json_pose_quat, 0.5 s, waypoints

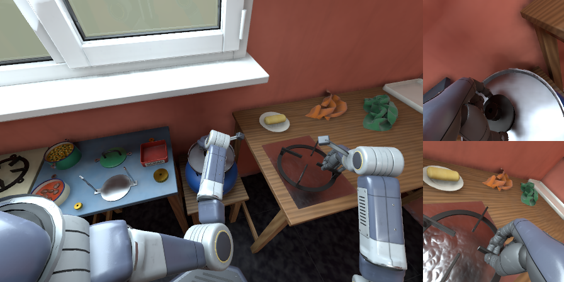R 530 -302 112, 6 10 -99, 92 -40 2, 0, tips 18 40 124, 21 54 122, 8 55 119, -12 60 122, -23 45 102. L 593 127 -12, 0 0 -100, -84 -54 0, 42, tips 14 -8 124, 16 -85 126, 6 -45 63, -10 -42 56, -22 -42 51. Base. Head 13 49. Camera 110 16 637, 64 15 -75, 22 -98 0
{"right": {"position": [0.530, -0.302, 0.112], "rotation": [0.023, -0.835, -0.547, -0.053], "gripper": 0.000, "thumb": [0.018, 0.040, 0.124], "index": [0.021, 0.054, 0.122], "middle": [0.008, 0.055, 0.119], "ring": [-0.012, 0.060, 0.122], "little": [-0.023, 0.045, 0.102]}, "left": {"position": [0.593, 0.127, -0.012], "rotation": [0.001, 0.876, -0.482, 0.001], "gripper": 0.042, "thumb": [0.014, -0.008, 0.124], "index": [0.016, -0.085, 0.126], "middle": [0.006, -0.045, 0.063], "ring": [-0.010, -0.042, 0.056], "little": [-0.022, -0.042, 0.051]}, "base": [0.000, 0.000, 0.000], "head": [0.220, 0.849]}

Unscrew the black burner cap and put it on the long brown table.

{"right": {"position": [0.530, -0.302, 0.114], "rotation": [0.021, -0.835, -0.547, -0.053], "thumb": [0.022, 0.072, 0.107], "index": [0.020, 0.038, 0.113], "middle": [0.005, 0.042, 0.111], "little": [-0.023, 0.047, 0.103]}, "left": {"position": [0.595, 0.126, -0.007], "rotation": [0.000, 0.876, -0.482, 0.000], "gripper": 0.047, "thumb": [0.014, -0.004, 0.124], "index": [0.015, -0.089, 0.126], "ring": [-0.011, -0.043, 0.056], "little": [-0.021, -0.041, 0.051]}}
